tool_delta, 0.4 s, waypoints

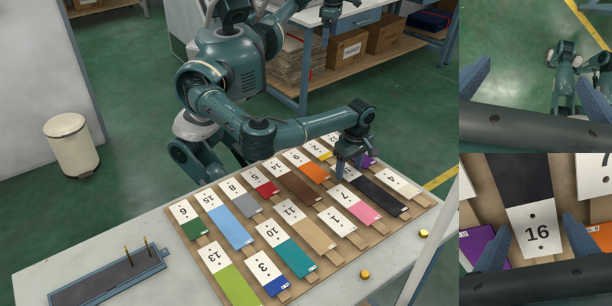R 316 744 797, 0 100 0, -85 0 -52, 67. L 356 556 1356, 1 100 0, -47 1 -88, 110. Base. Camera 1570, -4 63 77, 100 6 0

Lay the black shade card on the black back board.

R500500502500500500460
